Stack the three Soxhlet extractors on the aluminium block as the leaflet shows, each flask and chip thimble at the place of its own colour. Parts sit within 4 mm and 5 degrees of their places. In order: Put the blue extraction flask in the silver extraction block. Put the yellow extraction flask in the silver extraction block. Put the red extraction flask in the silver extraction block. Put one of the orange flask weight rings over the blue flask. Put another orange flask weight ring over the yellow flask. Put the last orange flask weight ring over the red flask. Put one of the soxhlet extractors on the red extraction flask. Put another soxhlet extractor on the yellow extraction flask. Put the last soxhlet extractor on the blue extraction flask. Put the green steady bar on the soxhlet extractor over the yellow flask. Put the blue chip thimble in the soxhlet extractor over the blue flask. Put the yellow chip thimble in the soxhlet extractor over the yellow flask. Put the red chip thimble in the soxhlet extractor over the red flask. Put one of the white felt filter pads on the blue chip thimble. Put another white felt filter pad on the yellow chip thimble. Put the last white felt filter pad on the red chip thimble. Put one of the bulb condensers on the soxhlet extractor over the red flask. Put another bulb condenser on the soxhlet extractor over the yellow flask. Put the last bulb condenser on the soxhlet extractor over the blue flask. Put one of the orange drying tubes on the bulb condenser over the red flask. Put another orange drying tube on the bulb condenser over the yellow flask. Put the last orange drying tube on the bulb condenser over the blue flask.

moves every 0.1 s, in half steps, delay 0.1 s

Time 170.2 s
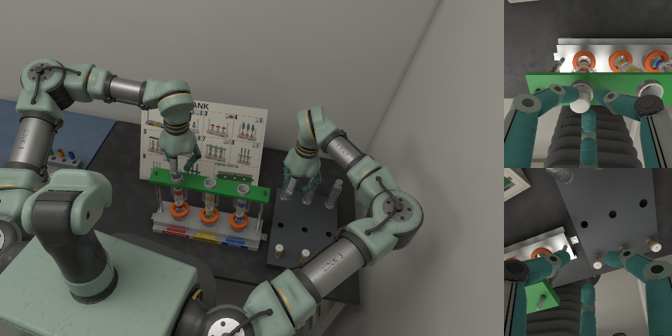C547 R551690409500600500550500413045t500469647i526515647m474515647e579632344 L470685418500600500594500533023t500517646i519490646m483491646e400626423

L499514498
L499506498
hold
hold
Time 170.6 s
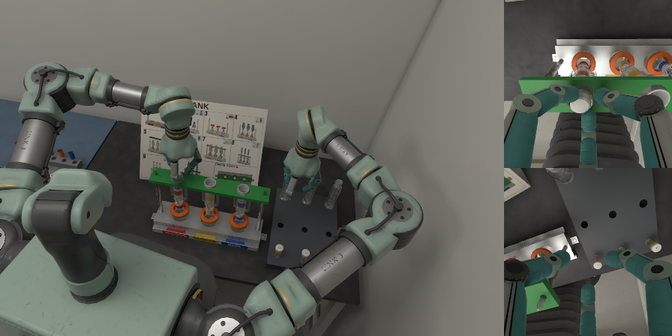C547 R551690409500600500550500413045t500469647i526515647m474515647e579632344 L470689418500600500594500533023t500517646i519490646m483491646e400629423

L499498498
L500498500t500503500i499499499m500499499
Lt500508501i504497500m495496500
R500496500 Lt500512501i507495501m492494501
R511496503 L499498498i507496501m492495501
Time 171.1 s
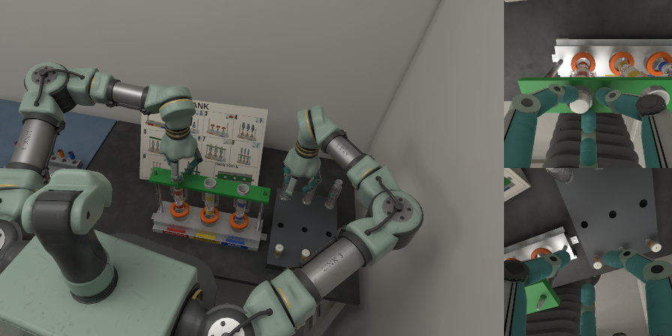C547 R551690409500600500550500413045t500469647i526515647m474515647e579632344 L471689418500600500594500533027t500521646i519489646m481490646e400629423

R525496506500502500500 L499494498
R541498510 L496480498m498499500
R552498512 L494462499
R552498512 L489454505
